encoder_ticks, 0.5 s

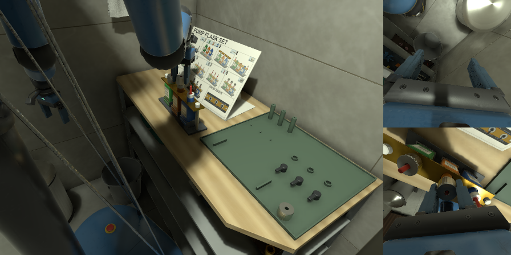R joints -36 27 68 0 -95 -163, 497 92 883, 1 0 -100, 34 -94 0, 38. L joints 78 -3 71 0 -68 -60, 144 510 683, 0 0 -100, -30 95 0, 94. Torso joints 757. Base. Camera -111 -480 1290, 61 51 -61, 66 -75 2
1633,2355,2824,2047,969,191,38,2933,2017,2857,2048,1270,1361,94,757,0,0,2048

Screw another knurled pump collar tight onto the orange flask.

1633,2360,2766,2048,1022,191,29,2932,2017,2856,2048,1270,1362,94,757,0,0,2048
